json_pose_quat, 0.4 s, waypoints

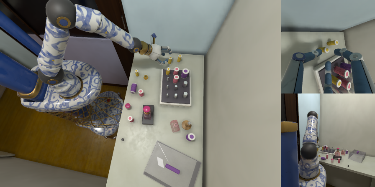R 645 201 97, 68 22 -70, 60 -71 36, 38, tips 0 -27 147, 24 14 147, -23 14 147. Base. Camera 578 -327 831, -11 35 -93, 99 3 -10
{"arm": {"position": [0.645, 0.201, 0.097], "rotation": [0.043, 0.840, 0.379, 0.386], "gripper": 0.038, "thumb": [0.000, -0.027, 0.147], "index": [0.024, 0.014, 0.147], "middle": [-0.023, 0.014, 0.147]}, "base": [0.000, 0.000, 0.000]}

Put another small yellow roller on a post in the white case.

{"arm": {"position": [0.644, 0.202, 0.090], "rotation": [0.040, 0.840, 0.380, 0.385], "gripper": 0.039}}
